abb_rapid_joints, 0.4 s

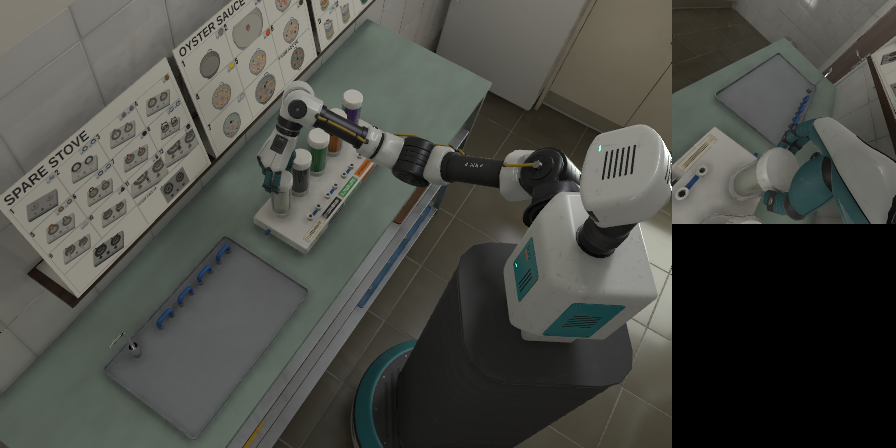R joints 45 29 64 57 -98 -67, 555 -375 187, 0 0 -100, 46 89 -1, 51, tips 15 14 124, 24 80 125, 6 80 125, -10 40 63, -21 39 56. Torso joints 452. Base. Camera 491 520 1485, -5 -51 -86, -100 -2 8
MoveAbsJ [44.7,28.9,63.6,57.3,-98.4,-66.6], vmax, fine, tool0;
g_MoveTo 51.4;
Set_thumb [15.5,13.5,124.3];
Set_index [24.3,80.1,125.4];
Set_middle [6.4,79.8,125.4];
Set_ring [-9.5,40.4,62.7];
Set_little [-20.9,39.4,56.3];
Set_torso [451.5];
Set_base [0.0,0.0,0.0];

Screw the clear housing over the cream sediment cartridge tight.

MoveAbsJ [27.8,28.6,89.0,39.2,-81.7,-16.3], vmax, fine, tool0;
g_MoveTo 36.3;
Set_thumb [15.3,26.5,123.3];
Set_index [23.2,72.2,125.1];
Set_middle [6.1,71.5,124.4];
Set_ring [-9.5,40.4,58.4];
Set_little [-20.9,40.4,54.0];
Set_base [0.1,0.2,0.0];
